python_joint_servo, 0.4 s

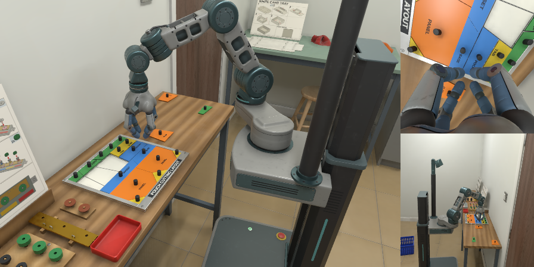R joints 54 -89 26 96 0 58 61, 496 95 67, 0 0 -100, 89 -46 0, 22, tips 0 -20 158, 21 0 158, 0 21 157, -20 0 157. Torso joints 538. Base. Camera 66 929 634, 22 -82 -53, -96 -27 3
arm.servo_j([0.948, -1.548, 0.453, 1.675, 0.008, 1.011, 1.065])
arm.gripper.move(0.022)
arm.move_thumb(0.000, -0.020, 0.158)
arm.move_index(0.021, 0.000, 0.158)
arm.move_middle(0.000, 0.021, 0.157)
arm.move_ring(-0.020, 0.000, 0.157)
torso.move(0.538)
base.move(0.000, 0.000, 0.000)

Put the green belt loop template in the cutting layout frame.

arm.servo_j([1.167, -1.577, 0.281, 1.917, 0.004, 0.943, 0.877])
arm.move_index(0.020, 0.000, 0.158)
arm.move_middle(0.000, 0.020, 0.157)
